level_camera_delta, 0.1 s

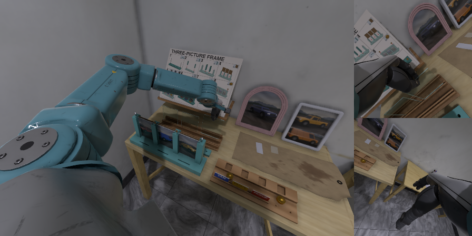R 468 323 -133, 0 100 0, 77 0 64, 96, tips 15 -12 123, 21 106 124, 4 106 125. L 178 437 534, 3 100 4, -52 5 -85, 0, tips 17 -42 123, 23 -54 124, 5 -54 122. Base. Head 51 39. Camera 606, 0 63 77, 100 0 0

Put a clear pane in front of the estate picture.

R500500500t500500500i500500500m500500500 L497440497498501501500t501487495i498507497m500506496 B500500500
